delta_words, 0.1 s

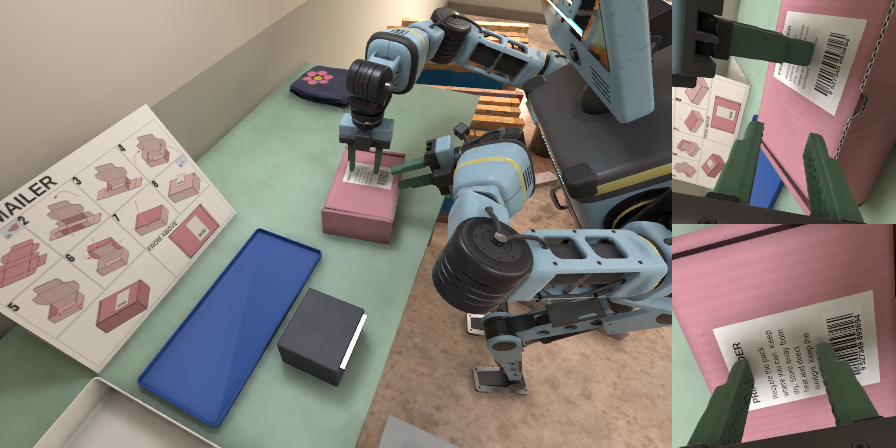R 59 543 657, 0 100 -1, 97 0 -25, 47. L 131 512 582, -86 47 21, 46 88 -11, 31. Base. Camera 641, -1 75 66, 100 2 0

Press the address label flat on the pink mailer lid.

R right 21 down 3 near 5 tipaway 0 L left 26 up 13 near 54 tipnear 1 tipright 4 open 33 B500500500
